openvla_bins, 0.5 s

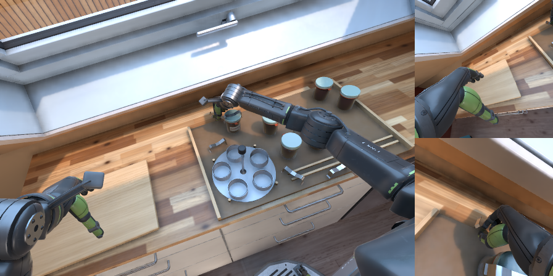R 43 -93 943, -4 66 75, -23 -74 64, 0, tips 16 38 123, 17 51 123, 6 43 72, -10 41 64, -21 39 58. L -251 156 465, 16 62 77, 52 61 -60, 96, tips 15 12 123, 21 -106 124, 4 -106 125, -13 -107 122, -28 -104 102. Base. Camera 720, -16 -62 -77

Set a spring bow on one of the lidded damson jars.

130 113 104 128 128 128 0 128 123 130 127 132 130 128 128 124 128 128 125 128 128 125 128 128 128 128 128 128 255 128 128 128 128 128 128 128 128 128 128 128 128 128 128 128 128 128 128
